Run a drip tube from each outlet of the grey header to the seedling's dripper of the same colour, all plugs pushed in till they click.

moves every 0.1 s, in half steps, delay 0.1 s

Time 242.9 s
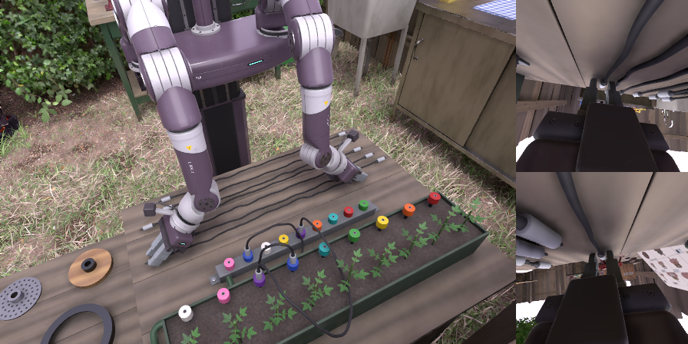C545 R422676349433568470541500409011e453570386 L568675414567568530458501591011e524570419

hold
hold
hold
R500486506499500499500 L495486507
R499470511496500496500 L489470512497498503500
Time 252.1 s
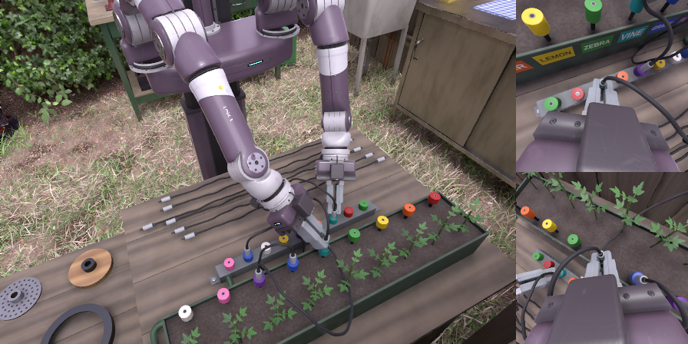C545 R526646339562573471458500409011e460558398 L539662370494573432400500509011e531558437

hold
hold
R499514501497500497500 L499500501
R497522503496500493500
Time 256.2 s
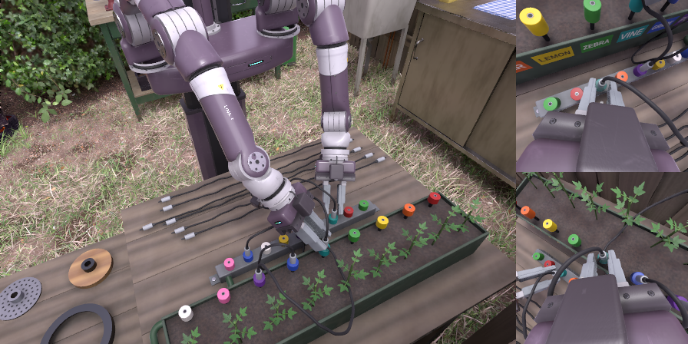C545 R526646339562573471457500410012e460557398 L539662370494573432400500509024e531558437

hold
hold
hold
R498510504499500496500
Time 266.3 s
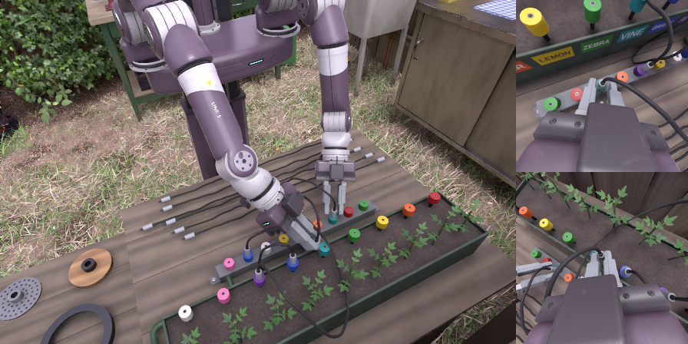C545 R520643336562573470457500410011e457554397 L539662370494573432400500509024e531558437

R501498504
R511498509
R522498513
R527498516
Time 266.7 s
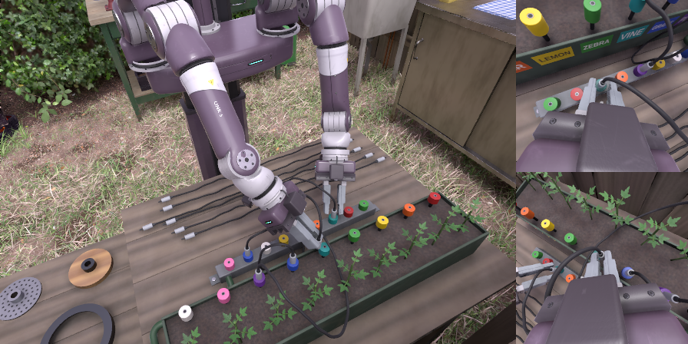C545 R523643338561573470457500410011e458554398 L539662370494573432400500509024e531558437

R530498516
R527500516
R525500515
R522504513
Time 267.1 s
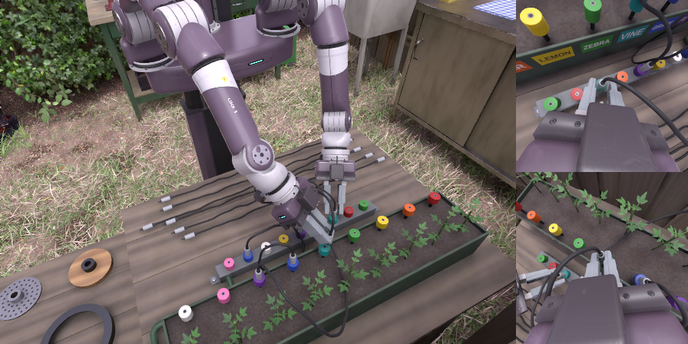C545 R529643341561573470457499410011e462555399 L539662370494573432400500509024e531558437

R521512511
R519512512
R514506509
R501498504
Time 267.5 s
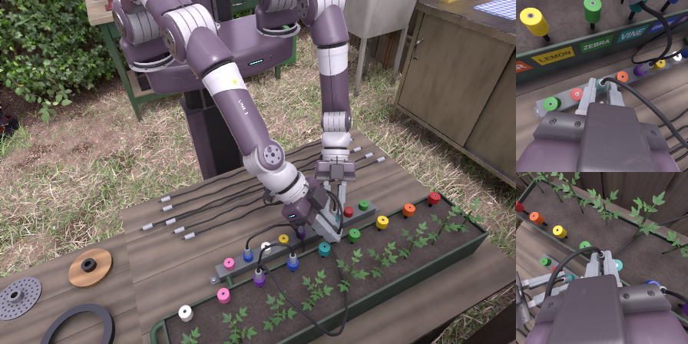C545 R534646343561573470457499410011e465557400 L539662370494573432400500509024e531558437

R489490499
R479482492
R475480490
R474488491
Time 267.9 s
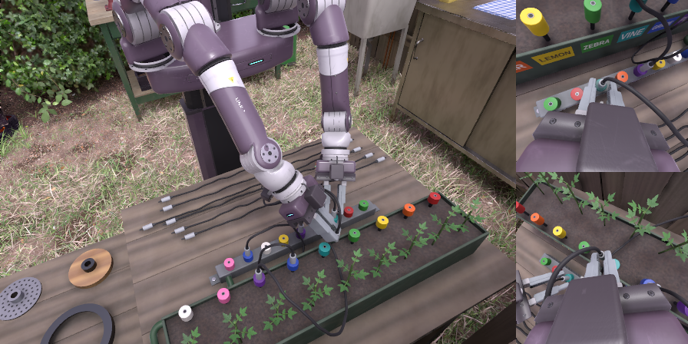C545 R530643341562573470457499410011e462554399 L539662370494573432400500509024e531558437

R476494492
R479498495
R485498495
hold
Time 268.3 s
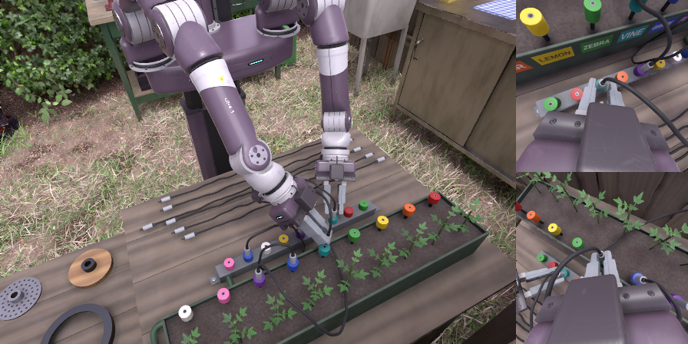C545 R526642339562573470457500410011e460553398 L539662370494573432400500509024e531558437

R496498501
hold
hold
hold
R500500500
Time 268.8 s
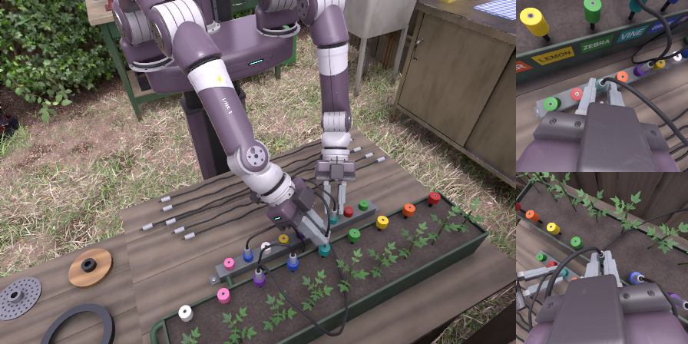C545 R526642339561573470457499410011e460553398 L539662370494573432400500509024e531558437

R500504500
R499506501
R498508504
R498512504
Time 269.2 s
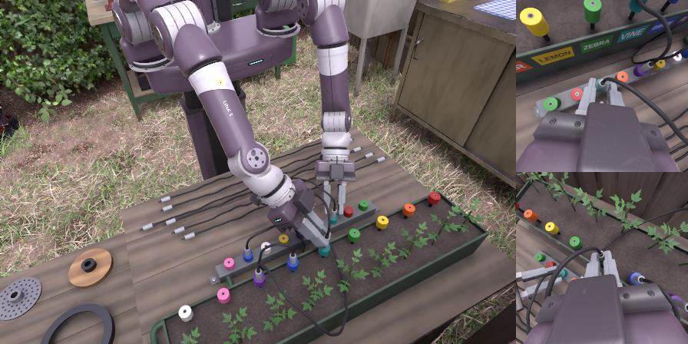C545 R526644339562573470457499410011e460555398 L539662370494573432400500509024e531558437

R499516501
R499520501
R499526501503500503500
R499532501
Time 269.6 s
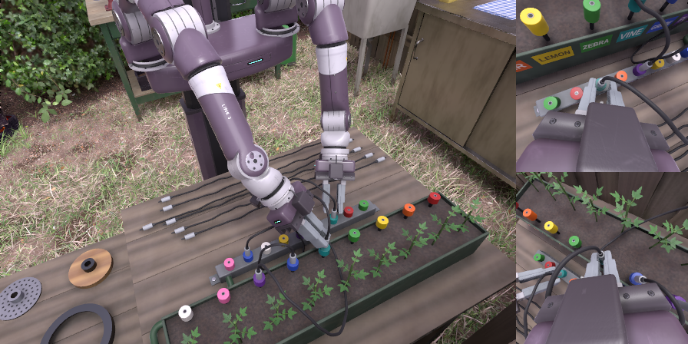C545 R526645339563572470457500410011e460557398 L539662370494573432400500509024e531558437

R499536501
R497538503503500506500
R497540503
hold
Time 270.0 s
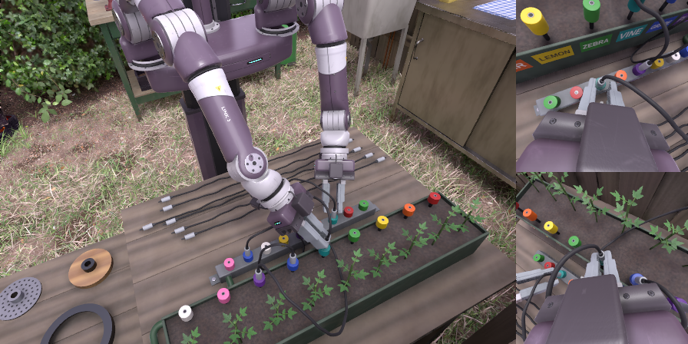C545 R526645339564571470458499409011e460559397 L539662370494573432400500509024e531558437

hold
hold
hold
R497528503
R496520504
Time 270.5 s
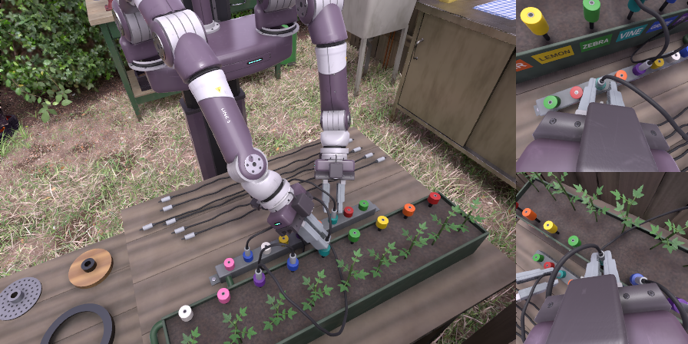C545 R526646339563571470458499409011e460559397 L539662370494573432400500509024e531558437

R496510504
R496504504
R497502503501500501500
hold
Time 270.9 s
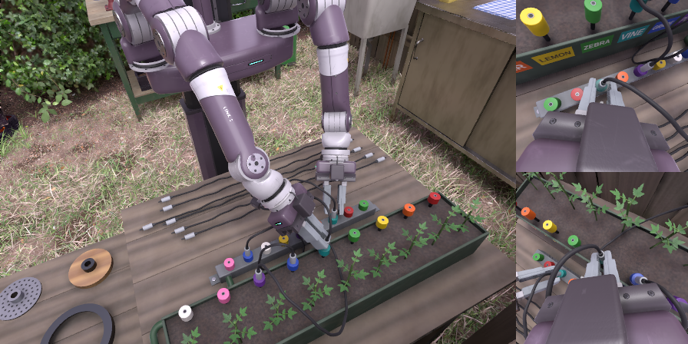C545 R526646339562573471458500409011e460557397 L539662370494573432400500509024e531558437

hold
hold
R497512503499502499500
R496520504496502496500
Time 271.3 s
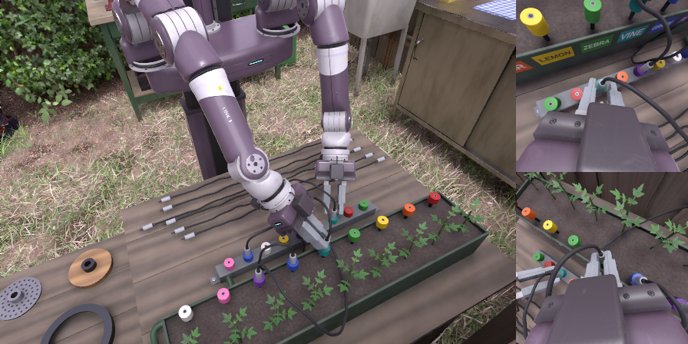C545 R526646339563571470457500409011e460558398 L539662370494573432400500509024e531558437

R496528504497500494500
R496534504499500496500
R496538504503500503500
R497540503508500515500
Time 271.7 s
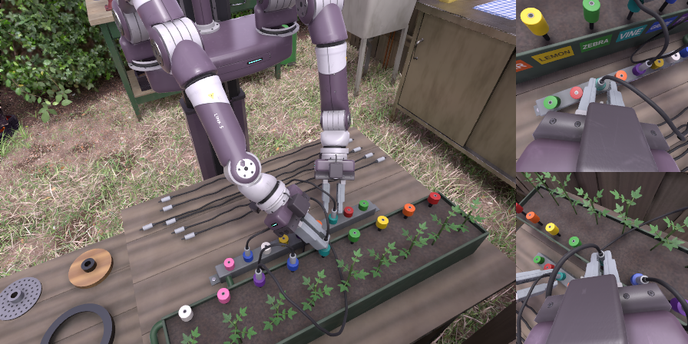C545 R526646339568565468458499409011e457563400 L539662370494573432400500509024e531558437

R498540504510502520500
R500536503509502519500
R498536504507500510500
R497534503503500503500e500524503
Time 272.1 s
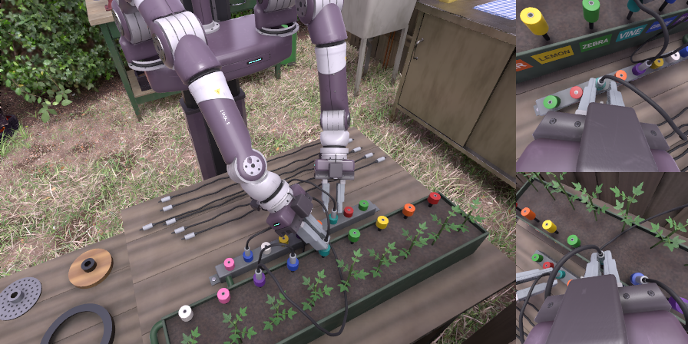C545 R526647339564570470458500409011e460560398 L538662370494573432400500509024e531558437

R497526503e498518504
R497516503
R498506504
R498498504
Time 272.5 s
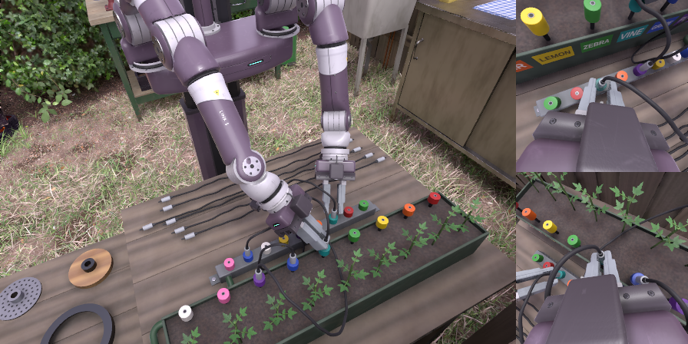C545 R526647339564570470457500410011e459560399 L539662370494573432400500509024e531558437

R498496504
hold
hold
R498496504500500500511
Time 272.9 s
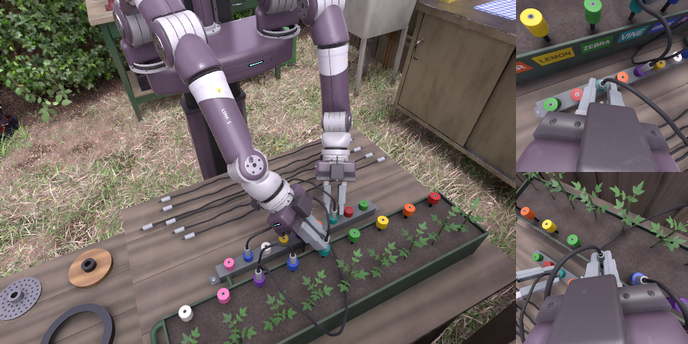C545 R526647339563572470457500410011e459559399 L539662369494573432400500509024e531557437

hold
hold
hold
hold
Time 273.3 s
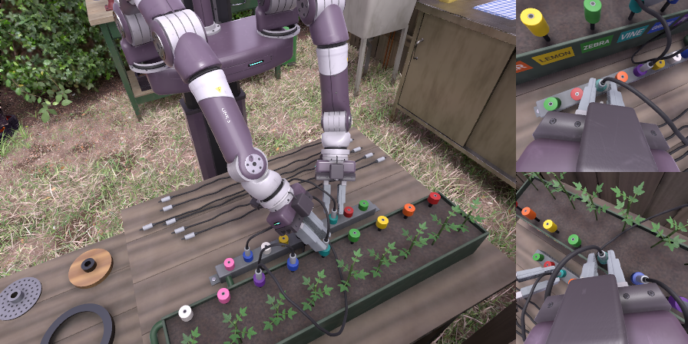C545 R526646339563572470457500410022e459558399 L539662370494573432400500509024e531558437

R493492504 L500490508
R484480506499500501500 L501478516
R475466511493496507500 L500460527503504495500
R467454517487494512500 L501442537508508488500
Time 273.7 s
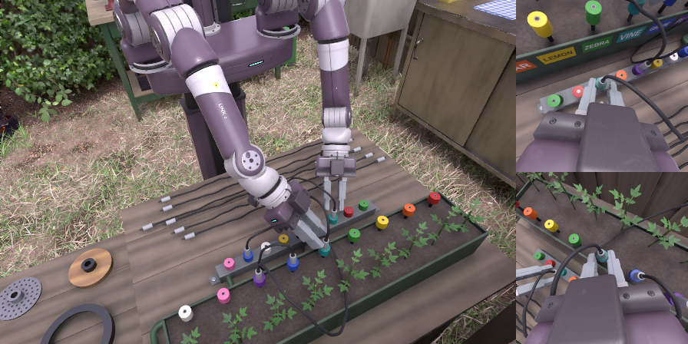C545 R523643340562572469458497409022e457554401 L539658373494574433401502510024e531552440

R467448514483492518500 L504432537514512482500
R472450511478490523503 L503430530517516477503
R477454507475490526500 L504428523518516475500
R478458506476492527500 L507428520520516474500
